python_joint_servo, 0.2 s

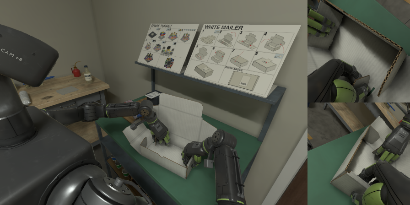R joints 37 43 -25 94 83 -90 -64, 475 -238 922, 10 -2 -100, 0 100 -2, 13, tips 19 39 123, 24 67 127, 5 67 125, -14 66 122, -21 38 54. L joints 66 13 -71 83 60 -77 -40, 533 -10 914, 35 33 -88, 6 93 37, 20, tips 28 -47 121, 23 -59 122, 2 -104 124, -12 -107 122, -27 -83 109. Torso joints 457. Base. Camera -3 -370 1501, 72 50 -48, 57 -82 -1
right.servo_j([0.638, 0.748, -0.444, 1.637, 1.457, -1.562, -1.121])
right.gripper.move(0.013)
right.move_thumb(0.019, 0.039, 0.123)
right.move_index(0.024, 0.067, 0.127)
right.move_middle(0.005, 0.067, 0.125)
right.move_ring(-0.014, 0.066, 0.122)
right.move_little(-0.021, 0.038, 0.054)
left.servo_j([1.151, 0.233, -1.238, 1.442, 1.044, -1.339, -0.697])
left.gripper.move(0.020)
left.move_thumb(0.028, -0.047, 0.121)
left.move_index(0.023, -0.059, 0.122)
left.move_middle(0.002, -0.104, 0.124)
left.move_ring(-0.012, -0.107, 0.122)
left.move_little(-0.027, -0.083, 0.109)
torso.move(0.457)
base.move(0.000, 0.000, 0.000)

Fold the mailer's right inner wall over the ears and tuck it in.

right.servo_j([0.624, 0.733, -0.460, 1.604, 1.439, -1.545, -1.145])
right.gripper.move(0.000)
right.move_thumb(0.020, 0.057, 0.115)
right.move_index(0.023, 0.063, 0.126)
right.move_middle(0.005, 0.063, 0.125)
right.move_ring(-0.014, 0.064, 0.122)
right.move_little(-0.021, 0.037, 0.055)
left.servo_j([1.148, 0.214, -1.258, 1.395, 1.039, -1.350, -0.704])
left.gripper.move(0.005)
left.move_thumb(0.021, -0.072, 0.106)
left.move_index(0.021, -0.041, 0.114)
left.move_middle(0.003, -0.109, 0.125)
left.move_little(-0.029, -0.082, 0.110)
torso.move(0.456)
